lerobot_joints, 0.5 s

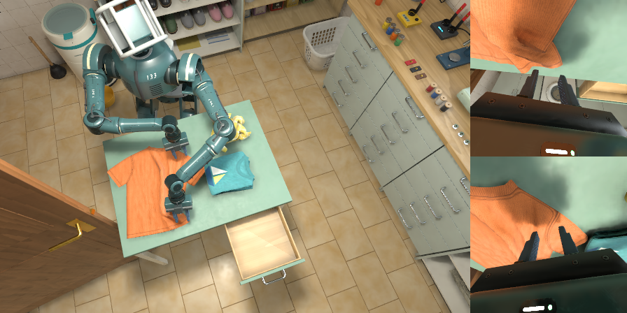R joints 89 -14 -95 88 -106 82 -102, 347 188 855, 24 12 -96, -45 89 0, 40. L joints 90 38 -100 77 -115 64 -117, 649 262 850, 49 13 -87, -27 96 -1, 40. Torso joints 313. Base. Camera 897 529 2184, -40 -5 -92, -14 99 0
{"right_j1.pos": 88.8, "right_j2.pos": -14.4, "right_j3.pos": -94.9, "right_j4.pos": 88.4, "right_j5.pos": -106.1, "right_j6.pos": 81.9, "right_j7.pos": -102.0, "right_grip.pos": 36, "left_j1.pos": 89.6, "left_j2.pos": 38.2, "left_j3.pos": -100.1, "left_j4.pos": 77.3, "left_j5.pos": -114.8, "left_j6.pos": 63.6, "left_j7.pos": -117.0, "left_grip.pos": 36, "t1.pos": 312.5, "forward.pos": 0.0, "left.pos": 0.0, "turn_left.pos": 0.0}

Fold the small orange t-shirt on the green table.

{"right_j1.pos": 86.4, "right_j2.pos": -15.4, "right_j3.pos": -97.9, "right_j4.pos": 86.4, "right_j5.pos": -108.3, "right_j6.pos": 79.2, "right_j7.pos": -102.0, "right_grip.pos": 36, "left_j1.pos": 87.5, "left_j2.pos": 37.5, "left_j3.pos": -100.7, "left_j4.pos": 75.9, "left_j5.pos": -116.2, "left_j6.pos": 61.3, "left_j7.pos": -116.2, "left_grip.pos": 36, "t1.pos": 312.6, "forward.pos": 0.1, "left.pos": 0.1, "turn_left.pos": 0.0}
